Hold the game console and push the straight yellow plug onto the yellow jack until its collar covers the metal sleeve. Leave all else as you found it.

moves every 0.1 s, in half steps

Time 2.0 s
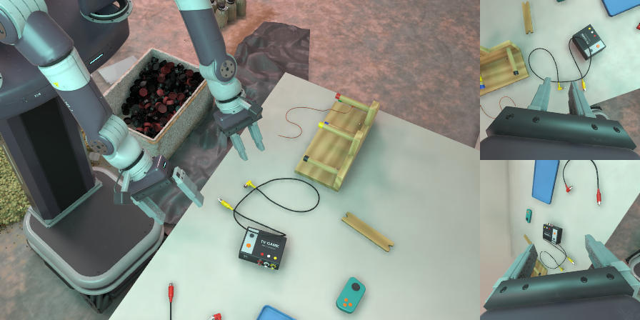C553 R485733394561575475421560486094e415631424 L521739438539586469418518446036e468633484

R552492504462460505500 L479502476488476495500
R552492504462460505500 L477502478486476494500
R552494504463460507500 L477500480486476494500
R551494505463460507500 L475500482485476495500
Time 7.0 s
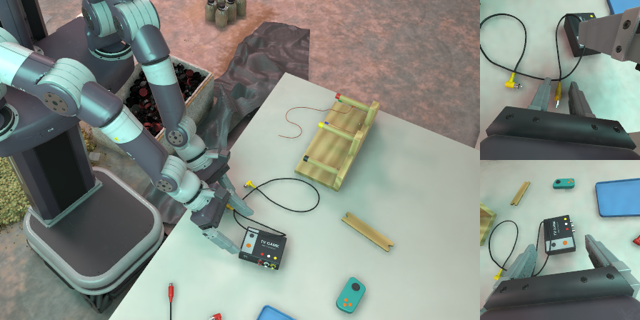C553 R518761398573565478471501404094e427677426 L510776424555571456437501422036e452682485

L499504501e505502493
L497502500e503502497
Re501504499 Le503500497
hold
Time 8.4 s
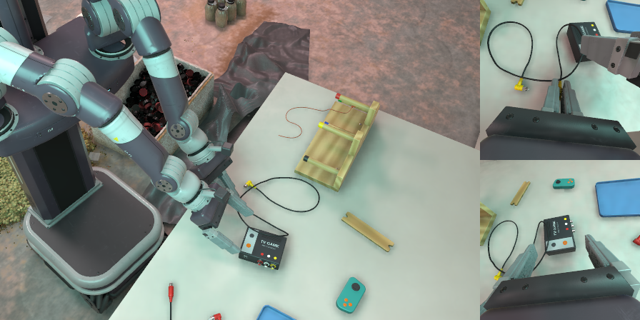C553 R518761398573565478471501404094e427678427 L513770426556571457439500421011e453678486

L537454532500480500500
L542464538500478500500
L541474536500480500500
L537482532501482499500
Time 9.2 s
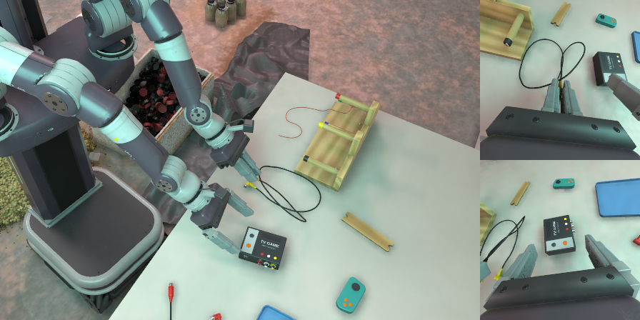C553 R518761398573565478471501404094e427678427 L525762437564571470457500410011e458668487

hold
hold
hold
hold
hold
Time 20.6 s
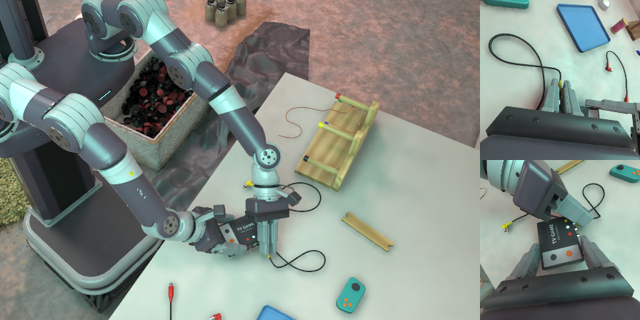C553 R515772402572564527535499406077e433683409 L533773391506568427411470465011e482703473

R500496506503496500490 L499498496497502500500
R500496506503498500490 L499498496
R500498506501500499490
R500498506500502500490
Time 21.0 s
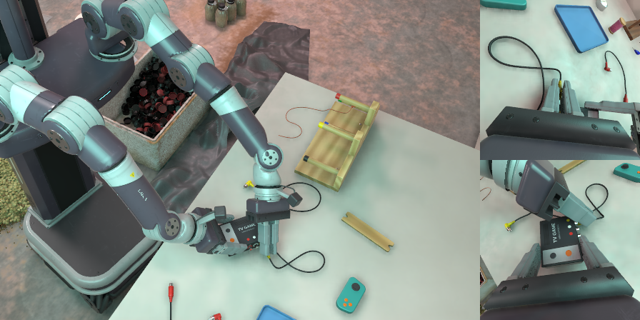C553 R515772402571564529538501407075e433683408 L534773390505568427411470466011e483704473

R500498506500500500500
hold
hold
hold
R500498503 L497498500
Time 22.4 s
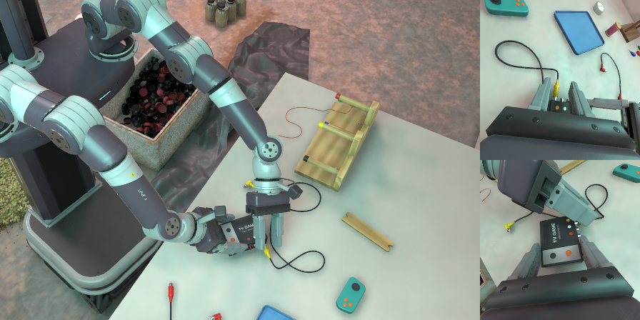C553 R515771402571564529537501407075e433683408 L533767393506568427411470465037e482697475

L493452563
L492456575
L493464576
L492472572
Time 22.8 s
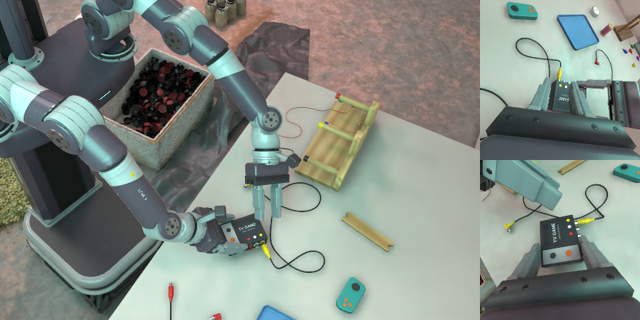C553 R515771402571564529537501407075e433684408 L532759408507567426411470465037e479685484

L494480562
L494484554
L495486545
Re501500499 L495490534e493494519
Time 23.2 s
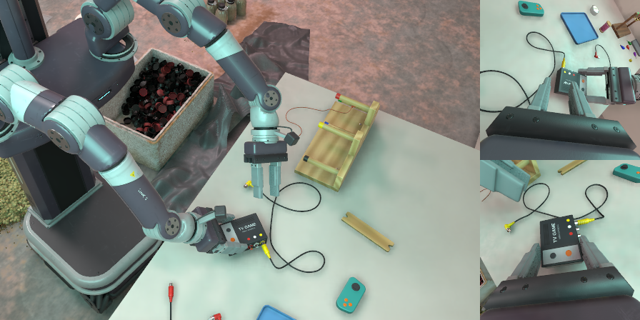C553 R515771402571564529537501407075e433684408 L531755419506567426411470465037e477679491

L496494520
hold
hold
L497498500
hold
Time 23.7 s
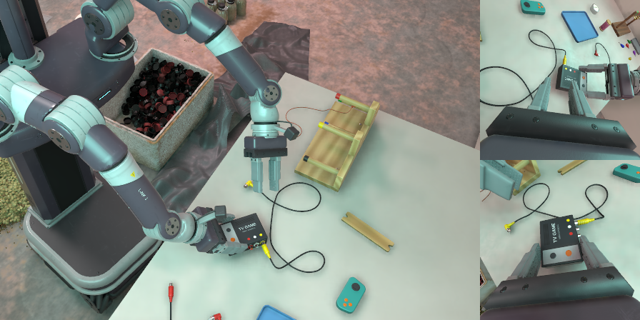C553 R515771402571564529537501407075e433683408 L531755423506568427411470465037e476679493

hold
R497498500
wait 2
R506496495500516500500
R515496489500532500500
R519498488497536500500
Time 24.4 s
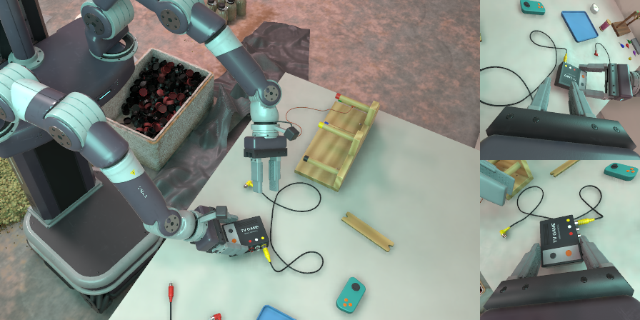C553 R517771401574564521526501403075e433682410 L531755422506568427411470465037e476679493

R520498490497536500500
R520496487500538500500
R520496487500538500500
R520496487497538500500
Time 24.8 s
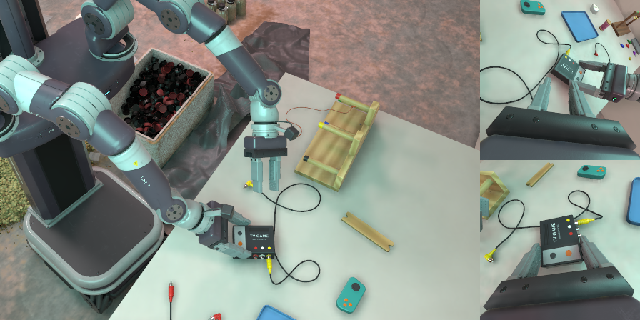C553 R522771398576564500499501400075e435682416 L531755422506568427411470465037e476679493

R520498490497536500500
R517498492499530499500
R515498489499526499500
R510498491499522501500
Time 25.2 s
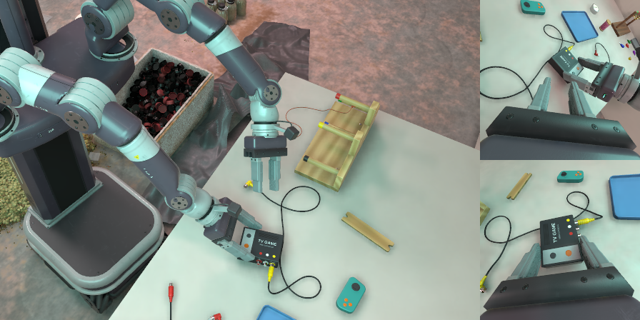C553 R526771396574564481475500403075e436686422 L531755423506568427411470465037e476679493

R504498499500514500500
hold
hold
hold
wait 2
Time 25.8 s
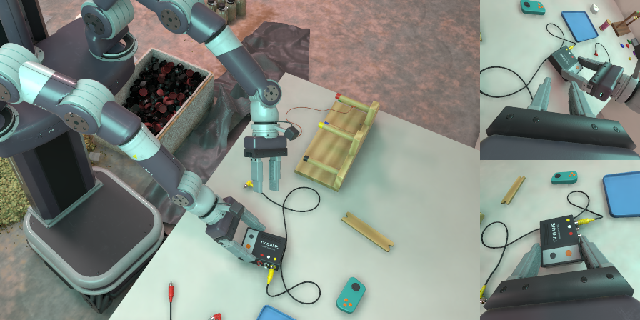C553 R527771396573564478470501405075e435688424 L531755423506568427411470465037e476679493

R498498504
hold
hold
hold
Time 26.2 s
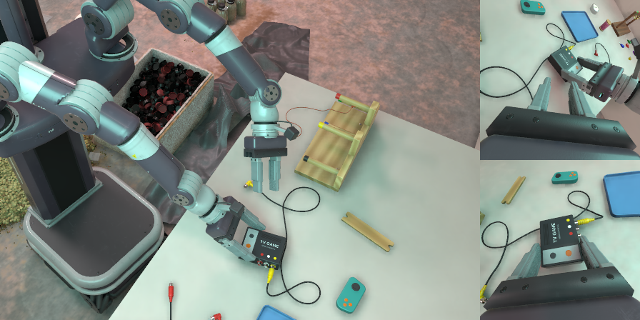C553 R527771396573564478470501405075e434689425 L531755423506568427411470465037e476679493

R499498501499502501519
hold
hold
hold
hold
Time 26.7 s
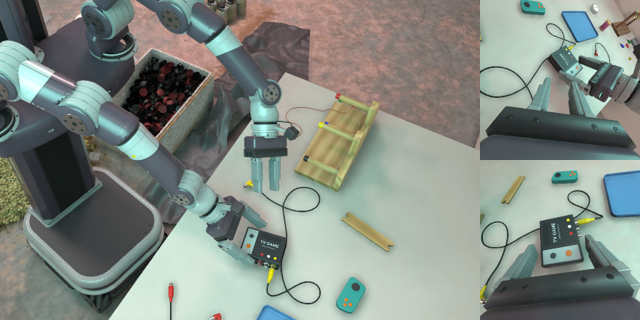C553 R527772396573565478470501405094e433690425 L531755423506568427411470465037e476679493

R491486502
R480470505
R469456504
R462444502
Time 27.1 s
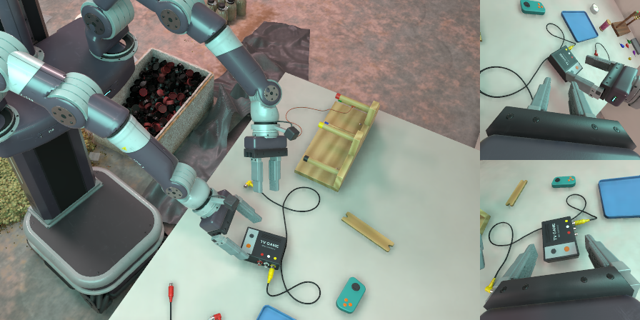C553 R522765396573565477470501405094e429686426 L531755423506568427411470465037e476679493

R460444501
R463448498500500500500
R470456497
R475466499
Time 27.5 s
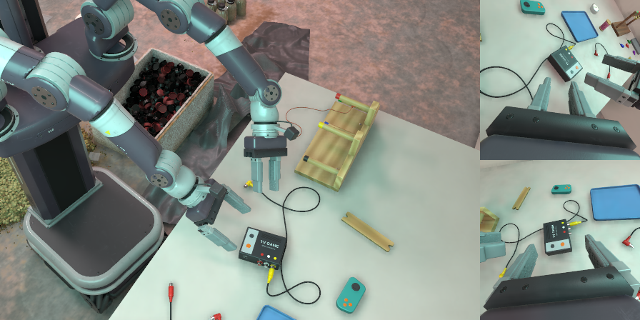C553 R515754396573564477470500405094e423674427 L531755422506568427411470465037e477679493

R483478499
hold
hold
hold
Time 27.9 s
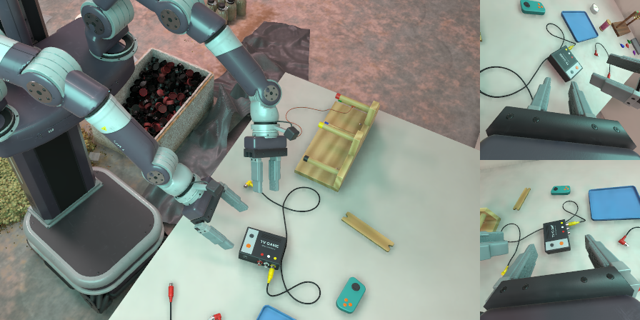C553 R514753396573565477469500405094e421671427 L531755422506568427411470465037e477679493

hold
hold
hold
R497498500
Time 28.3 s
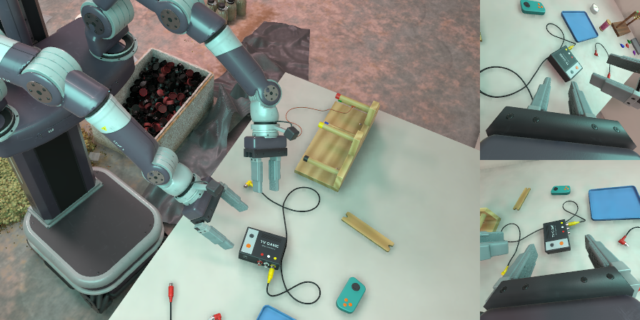C553 R514753396573565477469500405094e421671427 L531755422506568427411470465037e476679493

hold
hold
hold
hold
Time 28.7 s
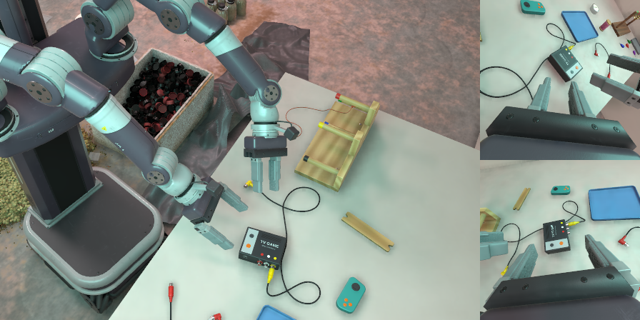C553 R514753396573565477469500405094e421671427 L531755422506568427411470465037e476679493

done
